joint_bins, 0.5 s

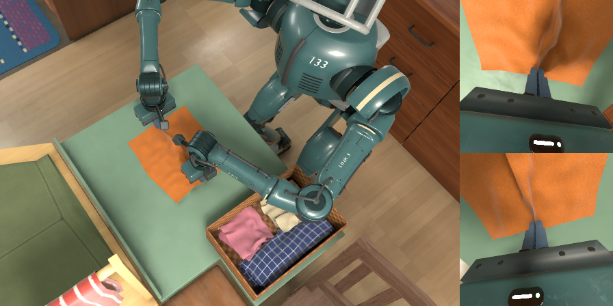R joints 95 41 -104 99 -88 79 -32, 475 -179 15, 0 0 -100, 100 -1 0, 2. L joints 80 20 -83 90 80 -93 -20, 468 42 15, 0 -1 -100, -100 -1 0, 2. Torso joints 247. Base. Camera 734 437 1212, -28 -31 -91, -79 61 4

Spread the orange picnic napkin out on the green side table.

138 130 135 126 139 142 123 0 138 126 136 124 138 116 126 0 128 128 128 128
